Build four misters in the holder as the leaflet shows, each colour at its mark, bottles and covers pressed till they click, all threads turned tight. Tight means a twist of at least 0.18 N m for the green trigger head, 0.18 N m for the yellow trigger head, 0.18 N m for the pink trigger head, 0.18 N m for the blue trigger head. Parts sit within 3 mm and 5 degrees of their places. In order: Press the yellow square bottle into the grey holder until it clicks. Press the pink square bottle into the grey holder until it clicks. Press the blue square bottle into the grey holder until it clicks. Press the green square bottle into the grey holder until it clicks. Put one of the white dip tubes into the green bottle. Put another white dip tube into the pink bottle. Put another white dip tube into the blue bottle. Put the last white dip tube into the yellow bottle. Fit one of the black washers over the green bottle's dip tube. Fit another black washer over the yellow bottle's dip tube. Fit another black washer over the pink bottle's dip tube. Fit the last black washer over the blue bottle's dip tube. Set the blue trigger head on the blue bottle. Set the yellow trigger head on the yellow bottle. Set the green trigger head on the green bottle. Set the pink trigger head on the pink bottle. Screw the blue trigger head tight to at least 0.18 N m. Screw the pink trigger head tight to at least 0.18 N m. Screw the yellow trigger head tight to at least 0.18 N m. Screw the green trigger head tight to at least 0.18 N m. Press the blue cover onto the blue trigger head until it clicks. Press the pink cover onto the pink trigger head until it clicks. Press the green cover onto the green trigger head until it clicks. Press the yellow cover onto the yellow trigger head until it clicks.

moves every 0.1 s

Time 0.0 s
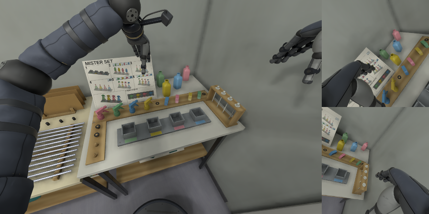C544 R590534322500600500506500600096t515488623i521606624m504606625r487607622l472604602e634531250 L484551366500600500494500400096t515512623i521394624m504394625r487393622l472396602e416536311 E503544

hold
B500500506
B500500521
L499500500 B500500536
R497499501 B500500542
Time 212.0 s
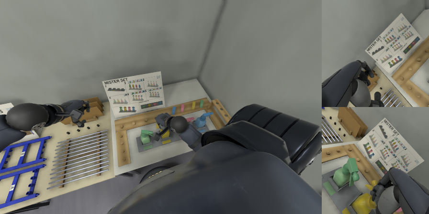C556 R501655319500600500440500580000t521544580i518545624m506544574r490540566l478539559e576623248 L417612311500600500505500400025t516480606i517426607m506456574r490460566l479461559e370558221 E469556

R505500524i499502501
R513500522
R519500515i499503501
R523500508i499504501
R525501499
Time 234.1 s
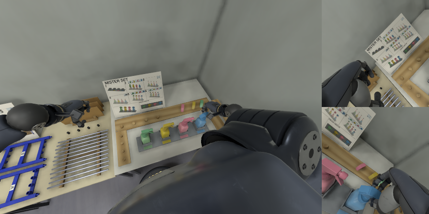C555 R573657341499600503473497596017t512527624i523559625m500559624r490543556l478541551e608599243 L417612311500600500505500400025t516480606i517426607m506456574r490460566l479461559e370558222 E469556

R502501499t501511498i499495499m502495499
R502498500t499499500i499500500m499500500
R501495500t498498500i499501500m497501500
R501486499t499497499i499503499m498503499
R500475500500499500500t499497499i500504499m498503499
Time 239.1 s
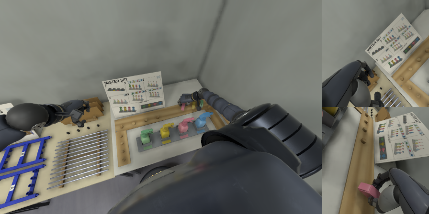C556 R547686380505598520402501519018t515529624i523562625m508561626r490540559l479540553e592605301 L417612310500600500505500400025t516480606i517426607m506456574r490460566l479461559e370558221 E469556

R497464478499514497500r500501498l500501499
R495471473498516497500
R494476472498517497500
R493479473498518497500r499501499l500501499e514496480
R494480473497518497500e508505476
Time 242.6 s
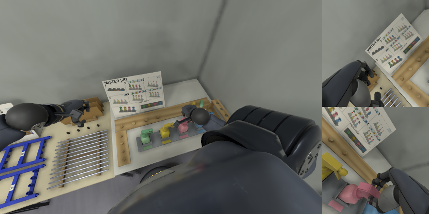C556 R541652331522598504470503595018t516529624i525562625m505561626r490543556l478541551e603607258 L417612311500600500505500400025t516480606i517426607m506456574r490460566l479461559e369558221 E469556

R500504499504500502500t501530488m500482491
R500503500503500501500
hold
hold
R500506500500504500500t501534486i496483493m500480490
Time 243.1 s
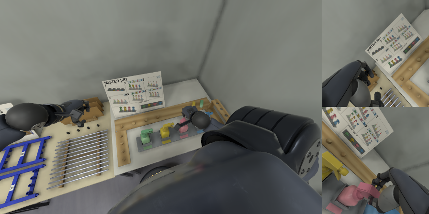C556 R541653331520598508470498595018t516529624i525562625m505561626r490543556l478541551e603606254 L417612311500600500505500400025t516480606i517426607m506456574r490460566l479461559e369558221 E469556

R500512501500507500500t501536484i496482492m500479489
R500514501500508500500
R500513500500507500500t503537483i496483493
R501512500
R502512500498502500500t507539482m503480490
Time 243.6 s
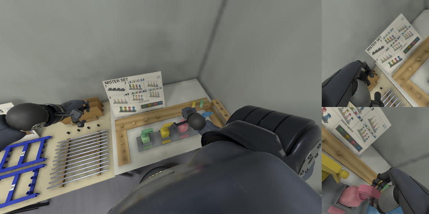C555 R541656332521597507481497598017t511528624i523559624m502561625r490543556l478541551e598611253 L417612311500600501505501400025t516480606i517426607m506456574r490460566l479461559e370558222 E469556

R502511500
hold
R503509499t507531489i498489496m505484493
R503504499t502511498i500496499m502495499
R503499499t500499500i500501500m499500500
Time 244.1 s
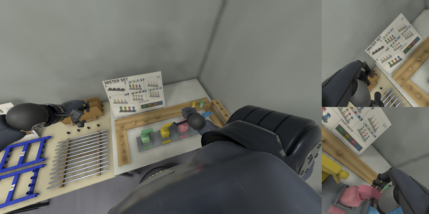C555 R541656331521598506482498598018t511527624i523560624m502561625r490543556l478541551e598611252 L417612311500600500505500400025t516480606i517426607m506456574r490460566l479461559e370558222 E469556

R502497500t499498500i500502500m498502500
R502493499t499497500i500503500m498503500
R501484499t499497500i500504500m499503500
R503477502500498500500t502490500i500513501m501512500r500498503l500500503
R510475513499493499500t503488500i500516501m503517500r500499503l500499503
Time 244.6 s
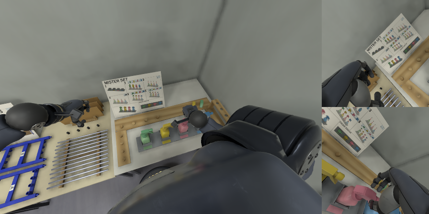C555 R542650331521598506481498598031t511521624i523567625m499567626r490543557l478541552e599611254 L417612311500600500505500400025t516480606i517426607m506456574r490460566l479461559e369558221 E469556

R518480524498487499500t503491500i500513501m505513500r500498506l501498506
R524492532497484499500t502496500i500507500r500499504
R526503534497482499500m503502500l500500503e532463528
R527509534497482500500t501500500m502501500r500500502l500500502
R526510533497482500500r500500502
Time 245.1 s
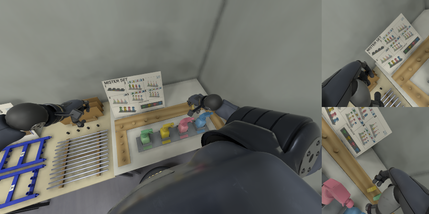C556 R554647347521598507453504588053t514512624i523580625m505581626r490541563l478540558e614594268 L416612310500600500505500400025t516480606i517426607m506456574r490460566l479461559e369558221 E469556

R525510533498482499500r500500502
R525510534498482498500r500500502l500500501
R526511535498482498500
R526511534498482499500
R526510533498482499500r500499501
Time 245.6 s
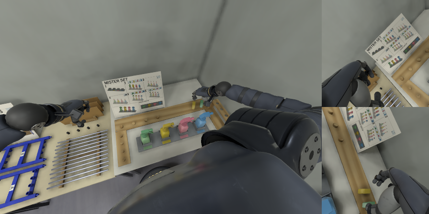C556 R568653366521597509426510567053t515513624i523580625m506581626r490541565l478539559e621572288 L417612310500600500505500400025t516480606i517426607m506456574r490460566l479461559e369558221 E469556

R526510532498483498500e493480533
R525509532499483497500e489506521
R524509531499483497500e486523515
R524510531499483498500
R523512531499482498500
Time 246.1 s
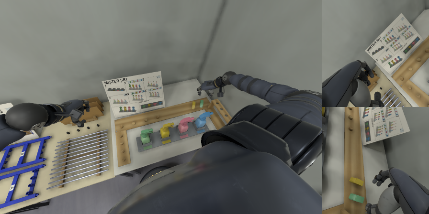C556 R582658384522597513410515540053t515513624i523580625m506581626r490540566l478539559e614575301 L417612311500600500505500400025t516480606i517426607m506456574r490460566l479461559e369558221 E469556

R518513526499485498500
R512513518500490498500
R506510509501495499500
R502503503501498499500
hold
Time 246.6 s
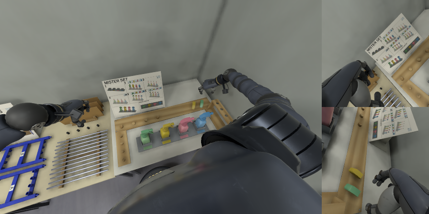C556 R588664392521596516404517524053t515513624i523580625m506581626r490540566l478539559e605586308 L417612310500600500505500400025t516480606i517426607m506456574r490460566l479461559e370558221 E469556

hold
hold
R500504500 L500503500
R500510500e499509501 L500509500e500509500
R500517500e499517501 L500517500e500517500
